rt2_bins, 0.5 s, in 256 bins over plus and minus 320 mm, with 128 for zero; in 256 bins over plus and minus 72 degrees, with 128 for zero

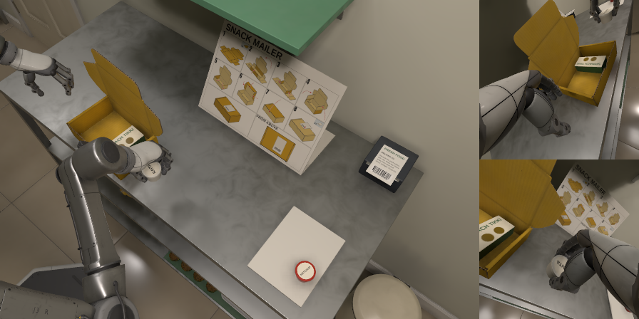R 542 -196 968, 0 -1 -100, 100 -8 0, 38, tips 14 22 134, 25 75 136, 6 77 136, -11 70 131. L 548 218 992, 0 0 -100, -76 65 0, 63, tips 12 -11 134, 25 -91 136, 6 -91 135, -11 -91 131. Base. Camera 277 -711 1872, 41 33 -85, 62 -78 0

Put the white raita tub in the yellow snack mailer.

0 133 182 128 128 128 128 198 128 128 128 128 128 128 128 128 128 128 128 128 128 128 128 128 128 128 98 128 128 128 128 128 128 128 128 128 128 128 128 128 128 128
